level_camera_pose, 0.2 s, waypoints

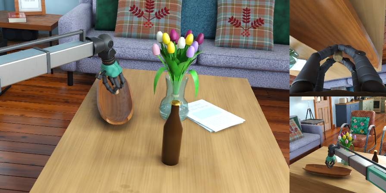R -95 653 1605, 20 94 28, -82 0 57, 0, tips 19 -4 146, 18 7 147, -18 6 146, -18 -5 146. Camera 751, 2 39 92, 100 -6 0
R476663651520594528418500557000t500500500i500500500m500500500r500500500

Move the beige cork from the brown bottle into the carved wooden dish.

R476670651520593529418500557000t500509495i500487494m500487494r500513494
